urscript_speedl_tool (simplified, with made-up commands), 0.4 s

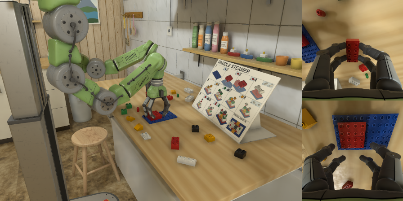R 22 456 990, 0 100 0, 90 0 43, 85, tips 18 -51 147, 18 50 147, -18 26 147, -18 -28 147. L -8 426 1221, 0 100 1, -15 -1 99, 25, tips 19 20 146, 18 -21 146, -18 -20 146, -18 20 146. Base. Camera 1360, -1 36 93, 100 2 0

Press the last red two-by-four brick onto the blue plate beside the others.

right: speedl(in_tool([-0.208, -0.019, -0.044, -0.01, 0.00, 0.34]), a=5)
right: rq_move(149)
right: set_thumb([0.000, 0.052, 0.001])
right: set_index([0.000, -0.051, 0.001])
right: set_middle([0.000, -0.022, 0.001])
right: set_ring([0.000, 0.024, 0.001])
left: speedl(in_tool([-0.072, -0.255, -0.001, -0.01, 0.00, -0.46]), a=5)
left: rq_move(235)
left: set_thumb([0.000, 0.000, 0.000])
left: set_index([0.000, 0.000, 0.000])
left: set_middle([0.000, 0.000, 0.000])
left: set_ring([0.000, 0.000, 0.000])
set_base([0.000, 0.000, 0.000])
